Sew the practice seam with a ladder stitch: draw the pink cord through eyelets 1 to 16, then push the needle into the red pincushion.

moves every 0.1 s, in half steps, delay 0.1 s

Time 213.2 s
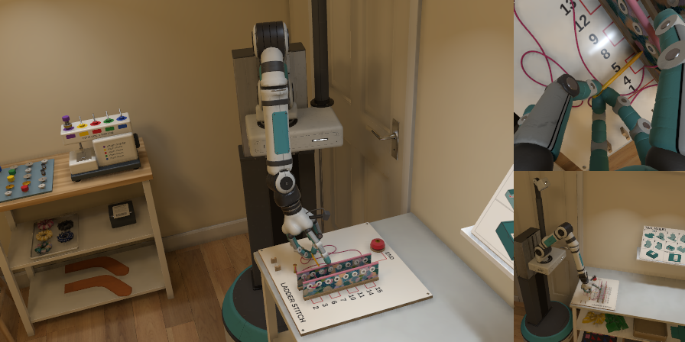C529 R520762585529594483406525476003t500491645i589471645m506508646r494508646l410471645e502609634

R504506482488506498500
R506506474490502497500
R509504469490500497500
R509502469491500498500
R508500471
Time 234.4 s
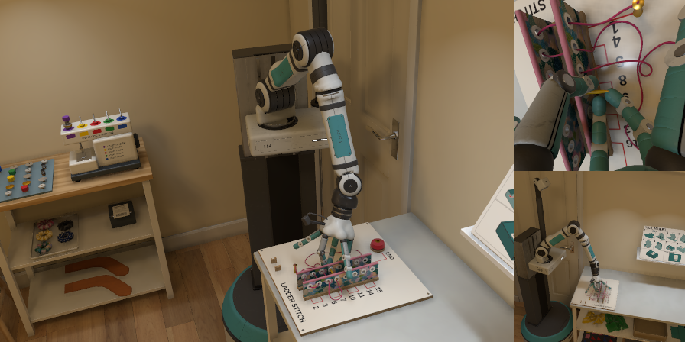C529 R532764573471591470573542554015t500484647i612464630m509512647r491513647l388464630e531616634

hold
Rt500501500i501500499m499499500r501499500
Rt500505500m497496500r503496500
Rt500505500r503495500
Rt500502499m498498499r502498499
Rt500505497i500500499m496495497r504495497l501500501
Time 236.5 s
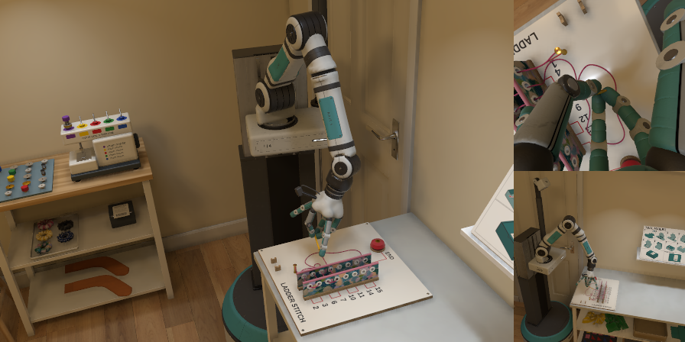C529 R525751598461592503584535540003t500490646i598468641m507507646r494507645l406469643e528606642

R499420543533536491500i501500499l504501502
R512440527520552488500i500500499l503501501
R530476498499572489500i501500499r505495496
R544504474482590493500i497501501
R548514462478598498500i495502503
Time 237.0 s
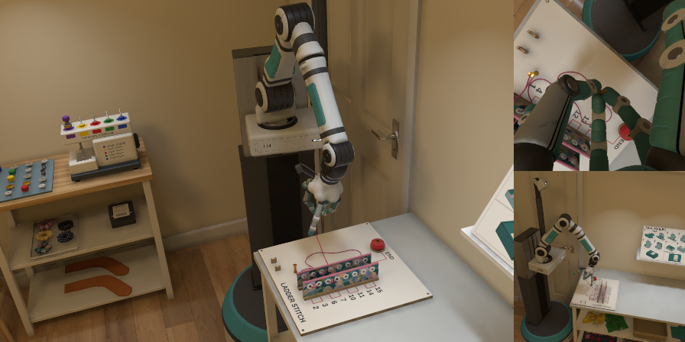C529 R530737604480593531598522498003t500490646i597469641m507507646r494507645l411471645e520601647

R546516458479600501500
R541516451481600505500t500505497i496501502
R535518443483602509500
R529518434484602510500
R522518431488602511500i498500500
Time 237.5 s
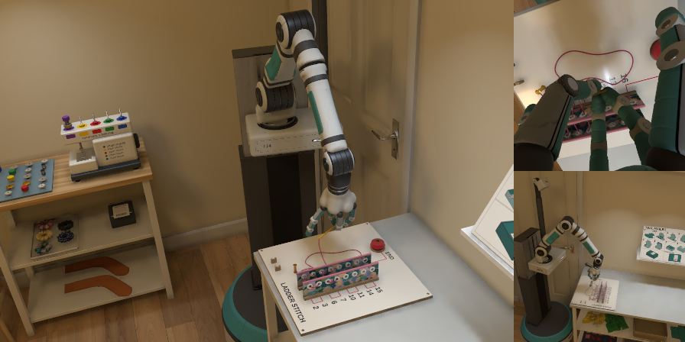C529 R543742589501598521551518416003t500490646i590471645m507507646r494507645l411471645e521604642

R511516432490600513500
R501516432494598513500
R489518430497600513500
R479520433499602514500
R470522438503604515500
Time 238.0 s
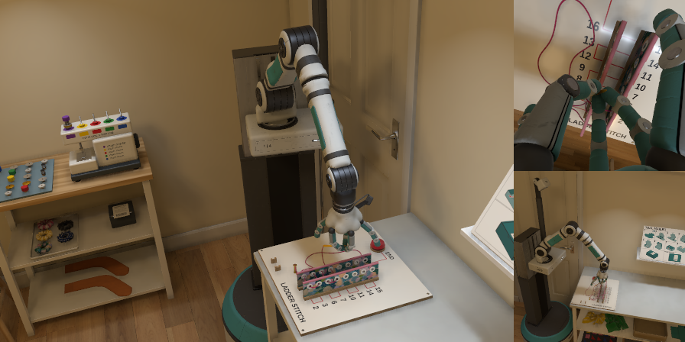C529 R544748569503599513457513411003t500490646i589471645m507507646r494507645l411471645e521613632

R462522445504598514500
R464522456505582509500r505494495
R472520470503562505500
R483520486502534504500
R494518498
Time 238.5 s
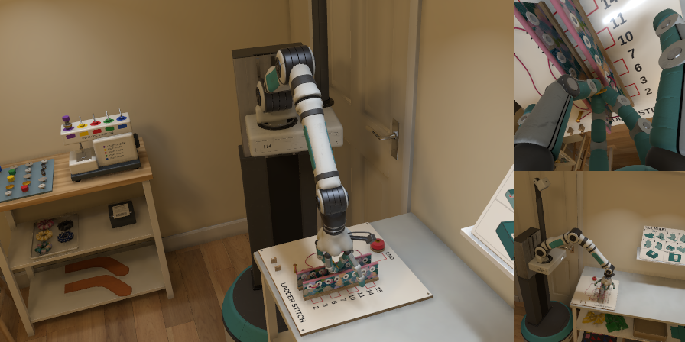C529 R536755557504599515406509466002t500490646i589471645m507506646r494506645l411471645e518624623

R499512502
hold
Rr504497498
hold
hold
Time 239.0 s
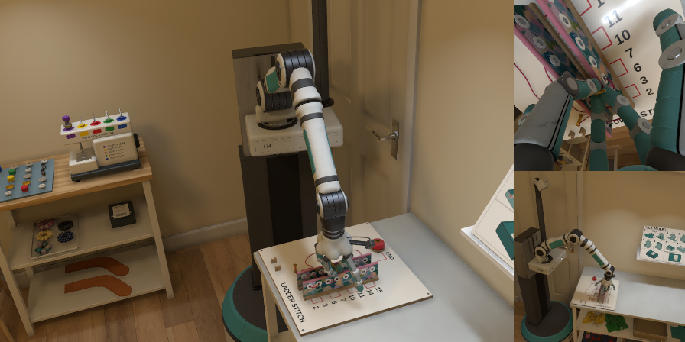C529 R535757556504599515406509467002t500489646i589471645m506506645r494505645l411471645e518626621

Rt500506497
hold
hold
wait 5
Rt500503498m497497498r503498498
Rt500501500m499499500r501500500
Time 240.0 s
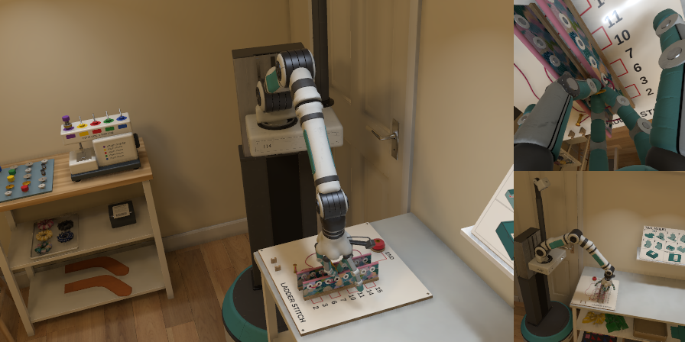C529 R536757556504599515406509467002t500489646i589471645m506506645r493505645l411471645e518626621

Rt500499500m500501500r500501500
Rm501501500r500501500
Rt500499500r500501500
Rt500499500m501502500r499501500
Rt500497500i503499499m503504501r499503500l497499499
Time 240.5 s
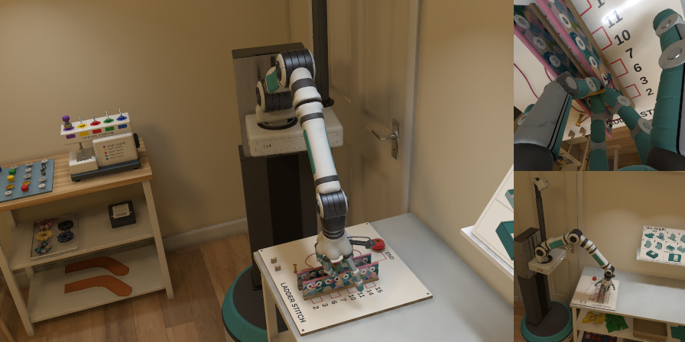C529 R536757556504599515406509467005t500488646i589471645m506506645r492506645l411471645e518626621

Rt500496500m503505501
hold
Rm503505501
Rm503504502
Rt500499500
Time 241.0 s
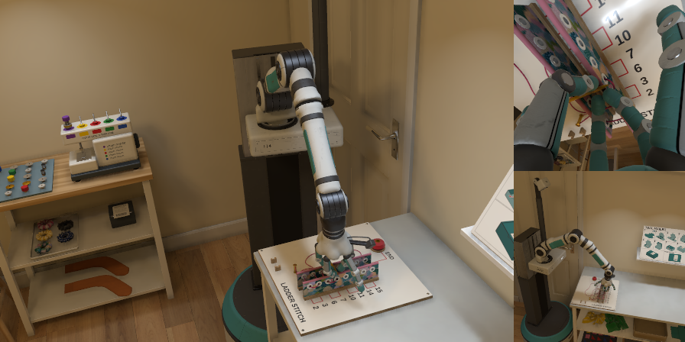C529 R536757557504599515406509467011t500484646i592470644m508509644r491509645l408470644e518626621

Rm502503502
Rt500501500
R498494506497502500500m502503502
R493482518489502501500m502503503
R490476528479502504500i501500499m500502502l499500499
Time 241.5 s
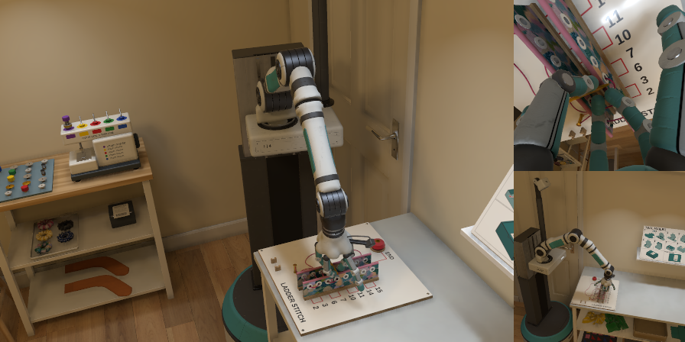C529 R535756557504599513406508468013t500485646i592470644m510512646r491509645l408470644e518626622

R490484538471504508500i511497493m499500500r500502500l489497493
R490494541465504508500i513496492r500502501l487496492
R490498541463504509500i512496492r500502501l488496492
R490500541465502508500i509497494r500502501l490497493
R490502541474500507500i507498494l492497493
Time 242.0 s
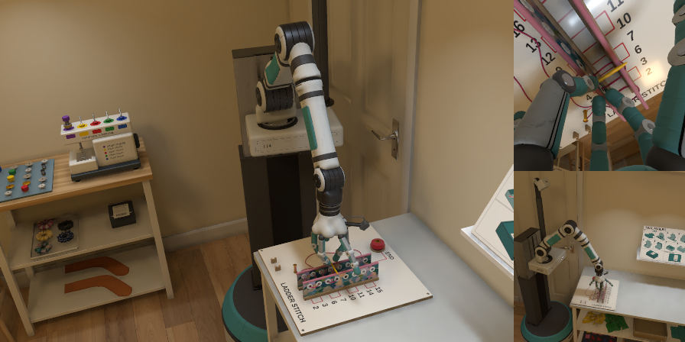C529 R533754567496598483405491471014t500485646i604466636m510512646r491511646l395466636e519611634

R491504537485500503500i506498495l494498495
R494504521i505499496
R497500508
R498498503499500502500
hold
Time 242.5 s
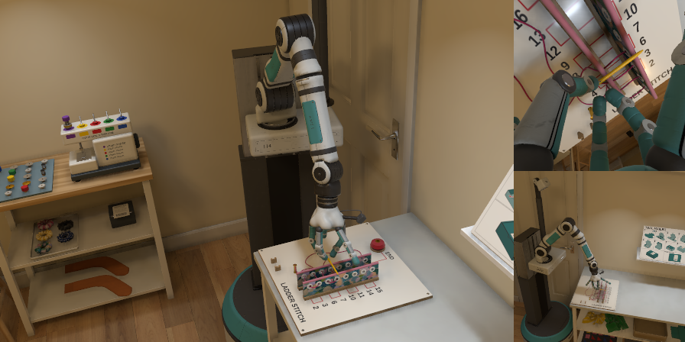C529 R532754572494596473405486472014t500485646i613464629m509512646r492512646l388463629e520607639

hold
hold
R501508498501504498500
R504516498501506498500
R503516500500504500500
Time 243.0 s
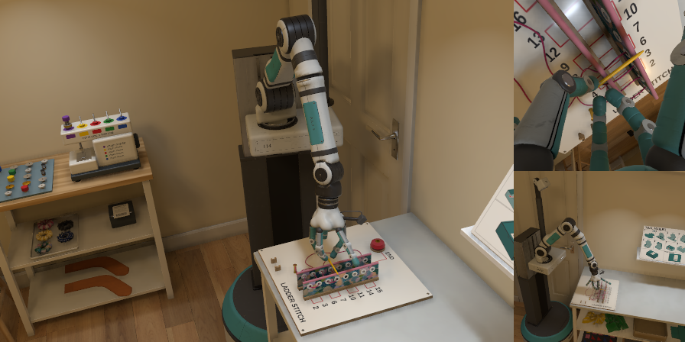C529 R532756572494596474404487474014t500485646i613464629m509512646r492512646l388463630e520607638

R500512500
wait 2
R499498502
Rm500501501
Rt500501500m500500501r500499500
Rt500504500m498497500r502496500
Rm498496500
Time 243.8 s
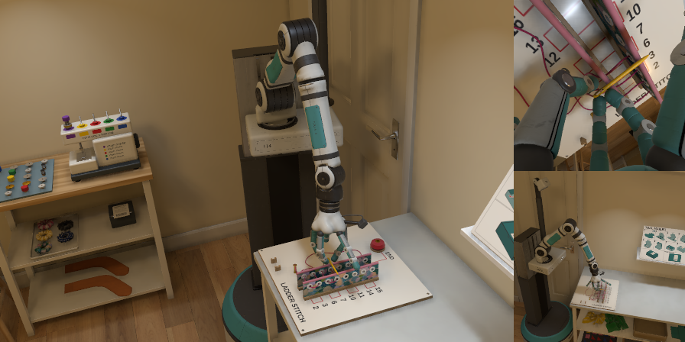C529 R533758572493596473404486475013t500485646i613464629m508512646r491512646l388463630e521609637

Rt500501499m499498499r501499499
Rt500504498i498500502m497496498r503497498l502501502
Rt500501500i500499500m499499500r501499500l499500500
Rt500499500m499500500r501500500
Rt500502498i499501501m498497498r502498498l501500501
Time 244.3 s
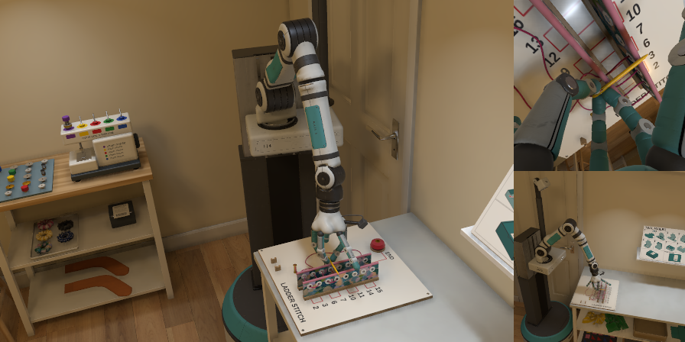C529 R533758572493596473404486475006t500489646i612463630m507509646r493509646l388464630e521609637

Rt500506496i495502504m496495496r504495496l505502504
Rt500507496i493502506m495494496r505495496l508502506
Ri494502505l506502505
Ri494502505l506502505
R499496502i494502505l506502504
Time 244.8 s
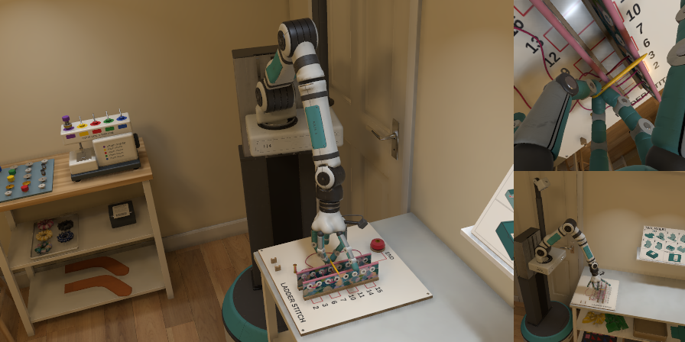C529 R533758572493596473404486475004t500490644i606465635m506508646r493508645l394466635e521609637

R497482500501500498500i494502504l506502504
R496464502502500497500i494502504l506502504
R494446501505500494500i497501502l507502504
R493434499507498491500i496502503l507502504
R494426498509498489500
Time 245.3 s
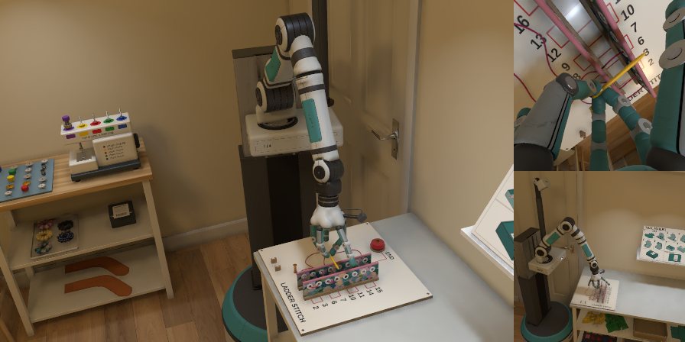C529 R532751572496597475404489474004t500490644i598468641m506508646r493508645l403468641e519605641

R496406499509498489500i498501501l504501502
R496382499506498489500
R496368502502498491500
R496366502498498496500i498500501l502501501
R496368502494500498500
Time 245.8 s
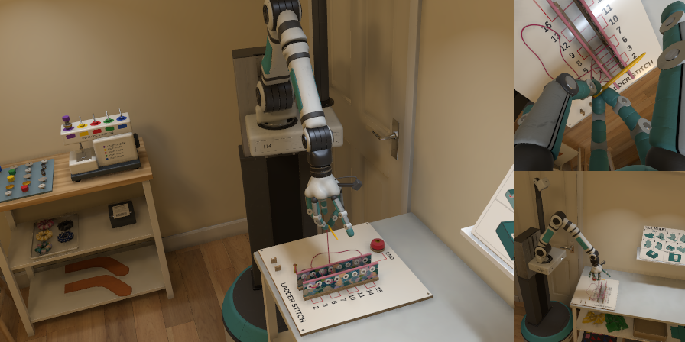C529 R532723571506598481404500472004t500490644i595469642m506507646r493508645l409470645e511593657

R498368503494500498500
R498368503491500498500
R496370502490500497500
R498370503488500496500
R498368503485500496500
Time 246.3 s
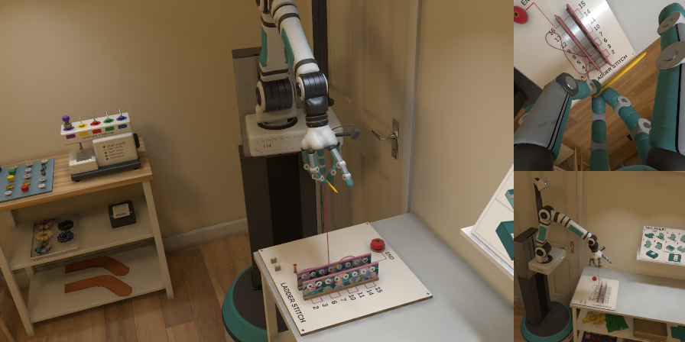C529 R532686571508596473404500472004t500490644i593469644m506507646r493508645l411471645e506585680

R496368505484500495500
R496370505484500495500
R495370503482500493500
R496370502479500494500
R498370503477500494500
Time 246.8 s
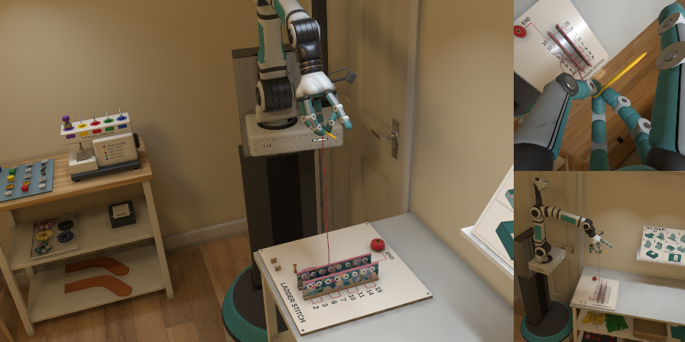C529 R531650572513590458404500472004t500490644i593469644m506507646r493508645l411471645e503584697

R496370505477500494500
R496370505476500491500
R498372503476500491500
R496372502475500493500
R495372503475500493500
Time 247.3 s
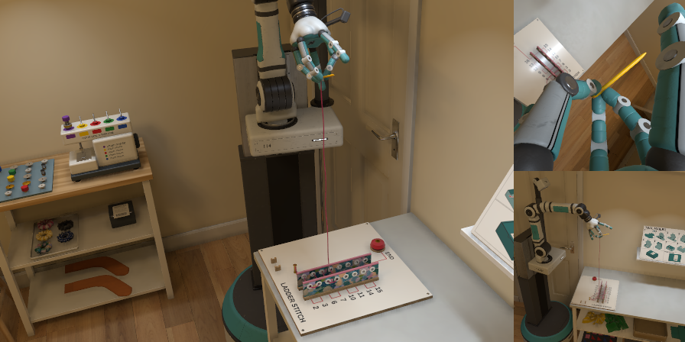C529 R532613572518577439404500472004t500490644i593469644m506507646r493508645l411471645e500585708

R495372503475500493500
R496372502475500493500
R498376503475500493500
R498386503476500491500
R496412502482500493500
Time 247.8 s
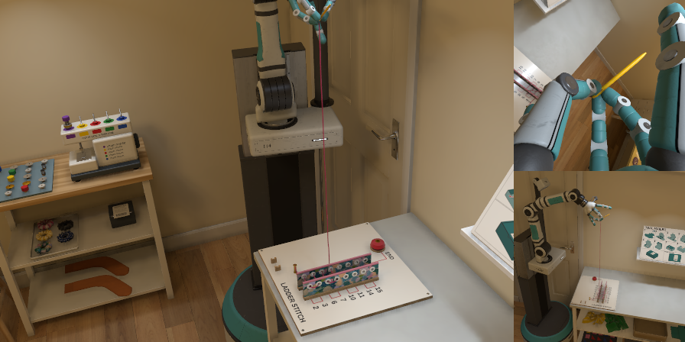C529 R531577572523560423404500472004t500490644i593469644m506507646r493508645l411471645e500585710

R497444500487500497500
R500492503497500500500
R504536508509500502500
R508578512519500505500
R513608516527500508500
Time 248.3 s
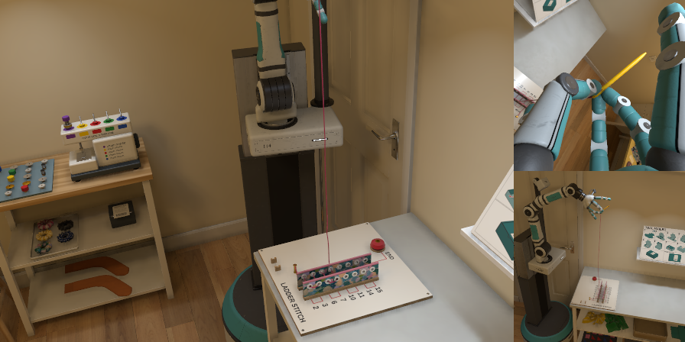C529 R532568573524554420404500472004t500490644i593469644m506507646r493508645l411471645e500585710

R515624520531500509500
R515630522535500510500
R514632524537500511500
R513632526538500510500
R512632527537500509500
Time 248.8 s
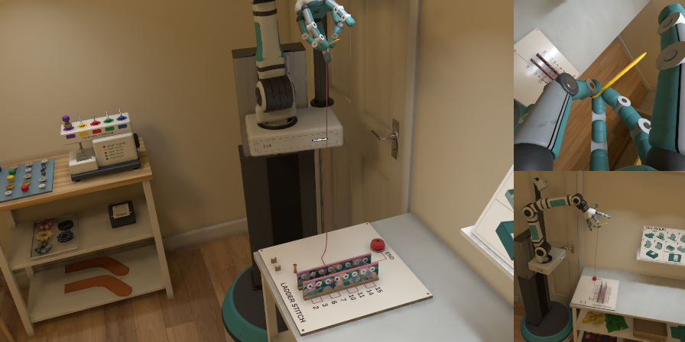C529 R536603579518577439404500472004t500490644i593469644m506507646r493508645l411471645e499585710

R509632527535500510500
R504632531535500510500
R500632536534500509500
R497632536529500508500
R495630535527500508500
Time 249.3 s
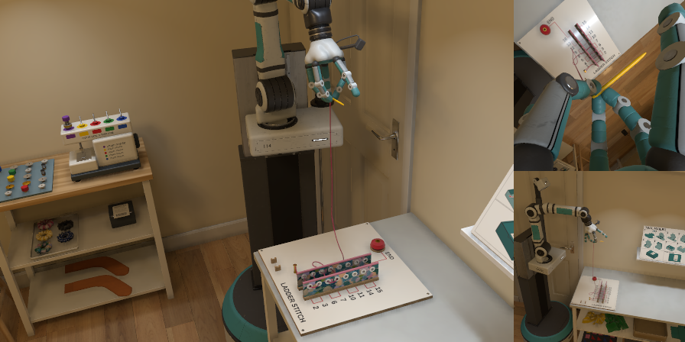C529 R539641588509594468404500472004t500490644i593469644m506507646r493508645l411471645e500584705

R491632534523500506500
R491634531518500504500
R490634528515500504500
R490634525513500503500
R492636519512500504500
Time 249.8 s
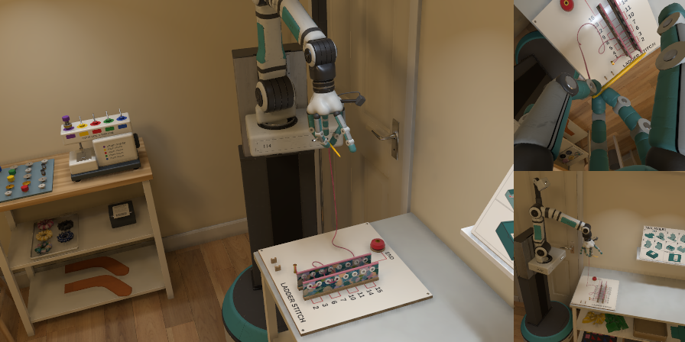C529 R537679598503599488404500472004t500490644i593469644m506507646r493508645l411471645e503584696

R496638512510500503500
R496638505508500499500
R492636501505500494500
R487628494498502486500
R480620489493502477500
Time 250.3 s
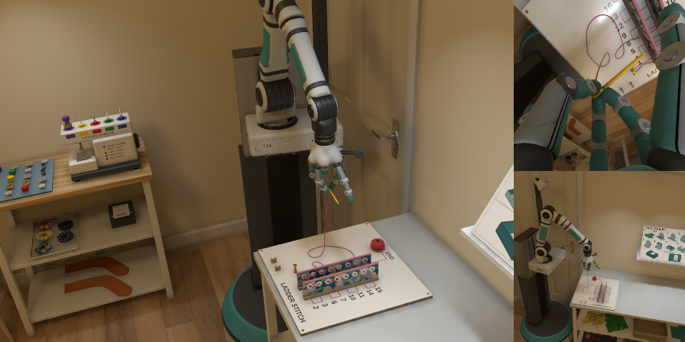C529 R536718601503600498404502472004t500490644i593469644m506507646r493508645l411471645e510587674

R480596487490502474500
R481568485491504480500
R487552487490504484500
R490550487491504485500
R491556483493502487500
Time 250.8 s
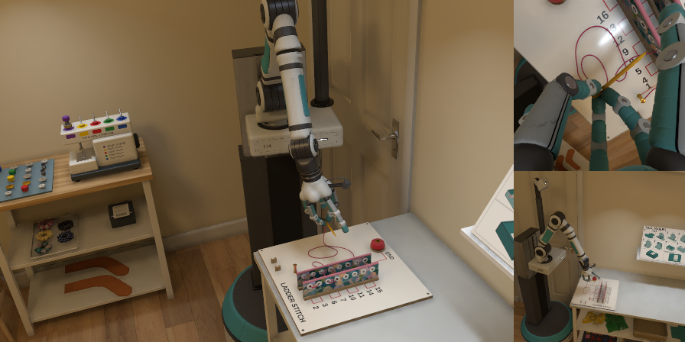C529 R533743597522597491405519474004t500490644i593469644m506507646r493508645l411471645e510594654

R497568472
R502568471498502496500
R505554481
R501532493
R500510500
